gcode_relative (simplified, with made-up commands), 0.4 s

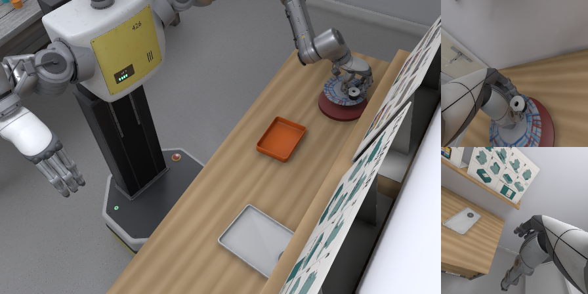R 443 -409 496, 0 0 -100, 100 0 0, 104, tips 9 -10 133, 25 112 135, 7 113 135, -11 113 131. L 618 524 110, 0 0 -100, -68 -74 0, 33, tips 14 -26 134, 25 -75 135, 7 -74 136, -11 -68 132. Base. Camera 1070 -523 1187, -46 41 -78, 73 68 -7

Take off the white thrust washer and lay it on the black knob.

T1 G91 G1 X0.0 Y0.2 Z0.0
T2 G91 G1 X-0.1 Y0.6 Z-4.8 A0.0 B0.0 C0.0 S17.7
